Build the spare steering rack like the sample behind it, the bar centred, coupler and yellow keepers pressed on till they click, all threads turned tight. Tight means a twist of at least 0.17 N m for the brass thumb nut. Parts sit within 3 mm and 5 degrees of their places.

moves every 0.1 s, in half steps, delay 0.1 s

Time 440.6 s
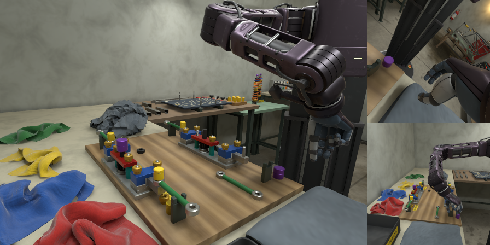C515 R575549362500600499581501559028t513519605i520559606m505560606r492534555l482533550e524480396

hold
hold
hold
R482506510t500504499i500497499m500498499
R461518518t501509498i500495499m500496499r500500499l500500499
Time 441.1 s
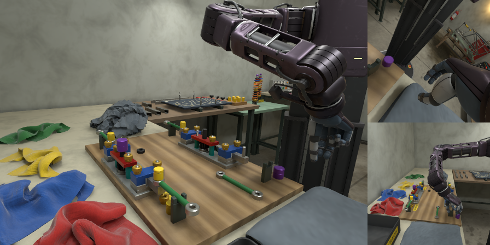C515 R575549362500600499581501559028t513519605i520559606m505560605r492534555l482533550e524480396

R432536531t500504499i500498499m500498499r500499500l500500501
R413548538t500507498i500497499m500497499r500500499l500500499e469518551
R403558544t499496501i500502501m500501501r500500501l500500501e470518552
R400560544502500501500
R403558544e480516544
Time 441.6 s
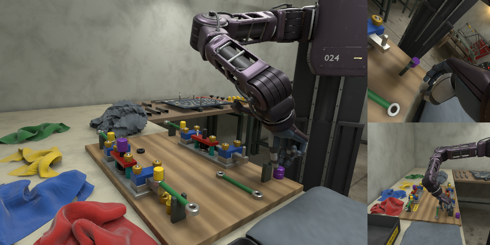C515 R556560370500600499581501559019t513525603i520556605m505557605r492534555l482533550e517484406

R408554540e487506529
R429542532
R451528522
R477514511
R492504505
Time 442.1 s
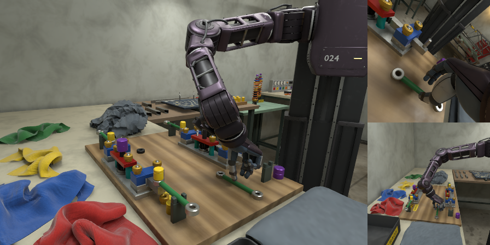C515 R537571378500600499581500559024t512521604i520558606m505558606r492534556l482533550e514487414

hold
hold
hold
R504516498503500499500
R502532497503498499500
R502528497
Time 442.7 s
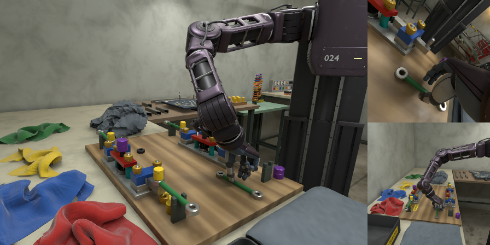C515 R537573378500600501581500559024t512521604i520558606m505558606r492534556l482533550e514488414

hold
hold
Rt500505500i500494500m500495500
hold
Rt500505500i500493500m500495500
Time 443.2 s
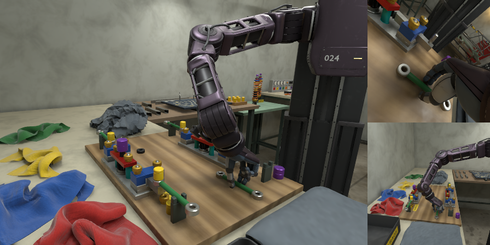C515 R537575378500600501580499560020t512523604i520557606m505555606r492534556l482533550e516491412

R500502500t500504500i500492499m500494500
Rt500504500i500492499m500495500
Rt500502500i500492499m500494500
Rt500501500i500498500m500499500
Rt501506498i499498498m500498498r500500499l500500499
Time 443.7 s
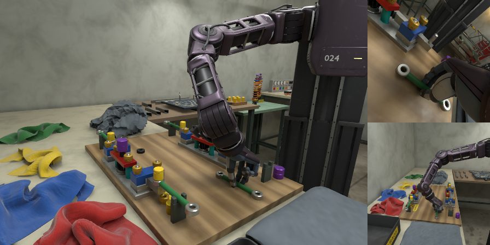C515 R537575378500600501580499560009t513527605i521548606m505549606r492534556l482533550e516491412

Rt501511497i499496498m500496498r500500497l500500498
Rt501513496i498495498m500495498l501500498
Rt501512496i499494498m500495498l501500498
Ri499493498m500494497r500500498l501501498
R502500501r500500498
R502498501r500500498l500500498
R502496501
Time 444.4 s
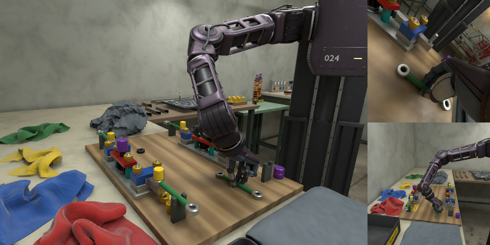C515 R537575378500600501580500560007t513528604i520548605m506548605r492534552l482534547e516491412

R502494501t501512496i498494498m499495498r500500498l500500498
R502488501
R502476501
R503460502r500501498l500501498
R507436504e484460518
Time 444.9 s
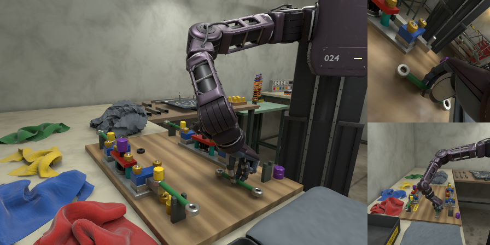C515 R537572378500600501580500560007t512528604i520548606m505548605r492534550l482534545e515489413

R515418509e481442519
R541426525e482440526
R564446544r500501499e484456530
R578458552501502498500
R576468551
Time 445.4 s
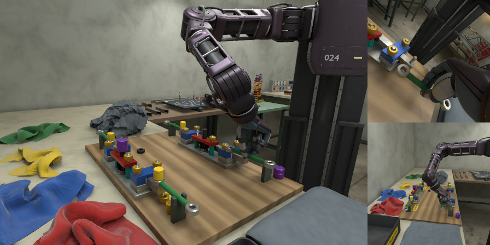C515 R545557384500600500580500560007t512528604i520548606m505548605r492535548l482535543e511478418

R557490537
R533512523
R514516508
hold
hold
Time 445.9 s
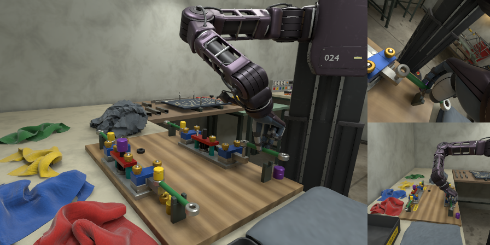C515 R555556390500600501581499559007t512528604i520548606m505548605r492535547l482535543e510477421

hold
R503502502502500501500
R503506502
R502508501
R503506499
R503506499
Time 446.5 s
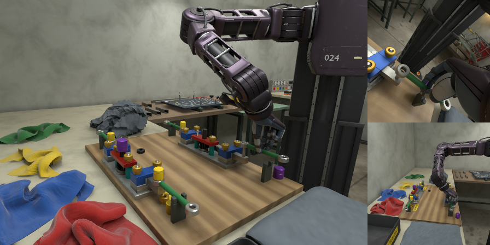C515 R555557391500600502581499559007t512528604i520548606m505548605r492535547l482535543e510478421

R503506499
R502506501
R502504501
R502502501
hold
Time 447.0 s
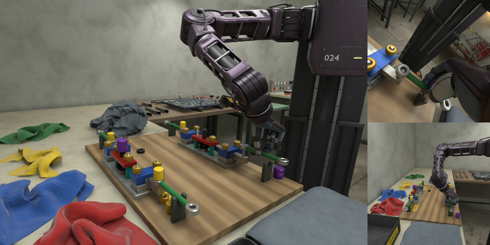C515 R555559391500600502581499559007t512528604i520548606m505548605r492535547l482535543e510479420

hold
R503504499
R502510501
R502512501
R502512501
hold
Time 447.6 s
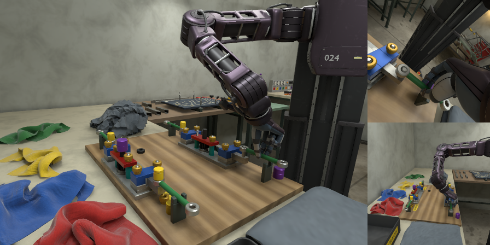C515 R555561391500600502581499559007t512528604i520548606m505548605r492535547l482535543e511480420

hold
hold
R502504501
R502510501
R503514499
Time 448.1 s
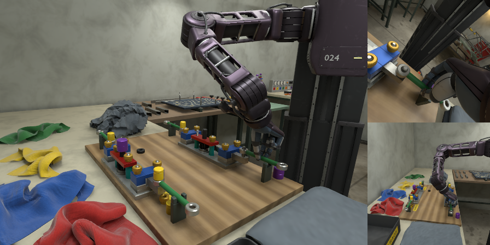C515 R555563391500600502581499559007t512528604i520548606m505548605r492535547l482535543e511481420

R503512499
hold
hold
hold
R502500501t502509497i500495498m500496498r500501500
Rt501503499i500498499m500498499r500501500
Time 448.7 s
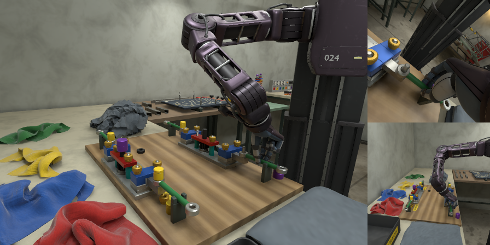C515 R555565391500600502581499559007t512528604i520548606m505548605r492535547l482535543e511482419

Rt500499500i500501500m500501500r500499500
Rt500497500i500504500m500504500r500499500
Rt500495500i500505500m500506500
Rt500495500i500507500m500507500r500500503l500500502
Rt500498500i500505500m500504500r500499503l500499503
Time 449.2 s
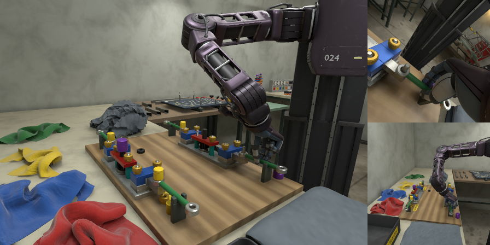C515 R555565391500600502581499559014t512525604i520551605m505552605r492535547l482535543e511482419

Rr500499506l500498505
Rl500499503
Rl500500503
R503496499501502503500r500500502l501500503
R499476497501506503500i500499500
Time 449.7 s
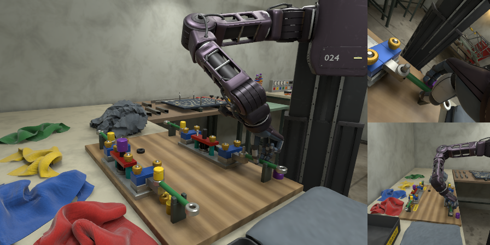C515 R555565391500600502581499559020t512523604i520556605m505556605r492534554l482533548e511482419

R493456493499516502500
R474456482497542501500r500500501
R458472469494566501500
R446486462495584504500e485486563
R445494459494588506500e489490556
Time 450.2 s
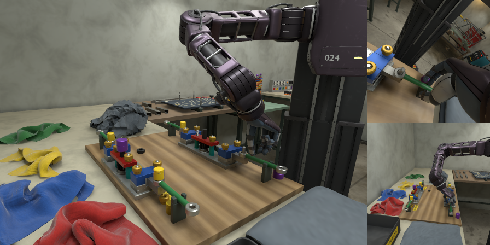C515 R550557387499600500593501537020t512523604i520555605m505556605r492534555l482533550e508479427

R444496457496590507500e492492547
R446498458496588507500e494494544
R443496458498590508500e496490533
R443496458498588508500
R443496456499590509500
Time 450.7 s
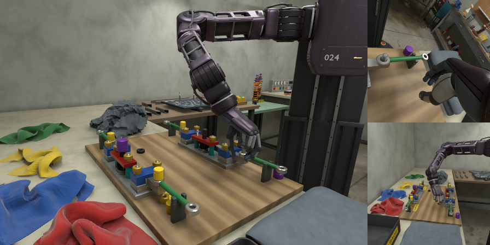C515 R536557377493600500592507462020t512523604i520555605m505556605r492534555l482533550e507476438

R444498457499590509500e500500512
R444498457502590508500e500502500
R443498458502588508500
R443496456503590507500
R444496454503588507500
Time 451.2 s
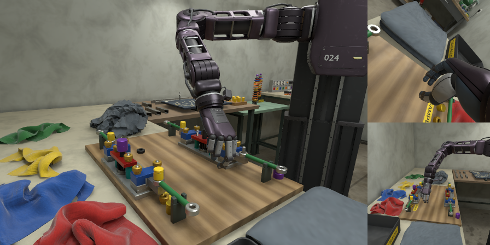C515 R521556367490599509539512409020t512523604i520555605m505556605r492534555l482533550e506475439

R444496454506590506500
R441498455507590507500
R440498456507592504500
R440498456507592504500e516506432
R443498458508588502500e521504424
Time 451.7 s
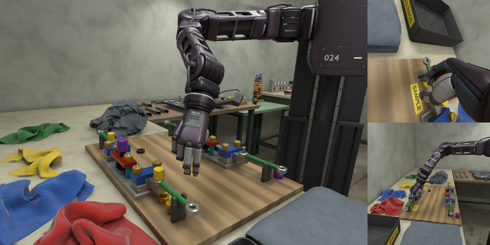C515 R506555356497598519466517407020t512523604i520555605m505556605r492534555l482533550e508477429

R449496461508580502500
R459496470506562501500
R474498482504544500500
R489498491502522501500
R498498496
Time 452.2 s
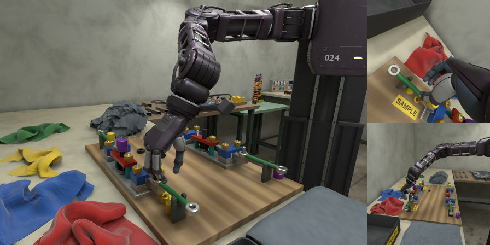C515 R495555348510597522420521444020t512523604i520555605m505556605r492534555l482533550e513479414

hold
hold
hold
Rt499487500i498497500m498497500r499499502l500500503
Rt498484501r499500503
R503498502500502500500t498485501m499497501r499500503l499500503
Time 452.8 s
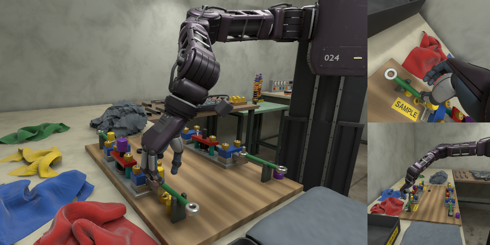C515 R494555347510597522418520447021t512521604i520555605m505555605r492534556l482533551e513479412

Rt498491500i499497500m499497500r499501504l499500503
Rt499493500i499497500m500496500l499500503
Rt499493500r499501504l499501503
Ri500498500r499501504l500501503
Rt499494499l500501503
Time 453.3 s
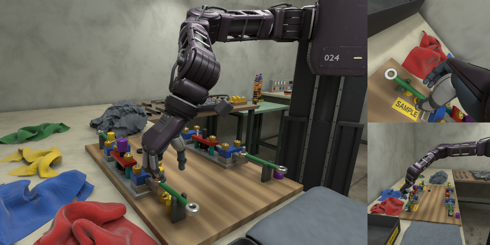C515 R494555347510597522417520447035t510503605i517550605m504550605r490534561l481533556e513479412

Rr500501504l500501503
Rr500502504l500501503
Rl500501503
Rr500502504l500501503
Rr500502504l500502503
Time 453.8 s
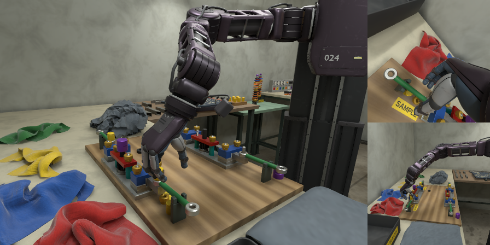C515 R494555347510597522417520447040t509497604i518549605m504549605r490536567l481534561e513479412

R502502501l500502503
R502510501r500502504l500502503
R503516502r500502503l500502503
R503518502r501503503l500502503
R503518502r501503503l500502503
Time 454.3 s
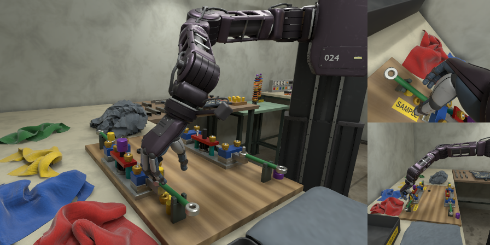C515 R494557347510597522417521447040t509497604i518549605m504549605r490539573l481537565e514480412

R503516502r500503503l500502503
R503512502r500503503l500503503
R502506501r500503503l500503503
Rr500503503l500503503
Rr500503503l500503503
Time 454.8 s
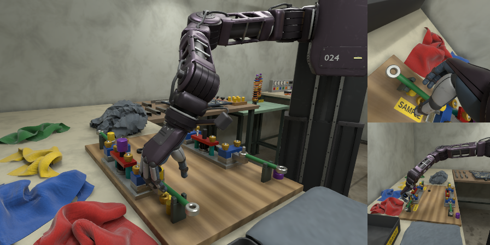C515 R494561348510597522417521447040t509497604i518549605m504549605r490543578l480541570e514482411

Rr500503503
Rr500504503l500502502
Rr500504503l500501502
Rr500504503
R503496499r500504503l500501502
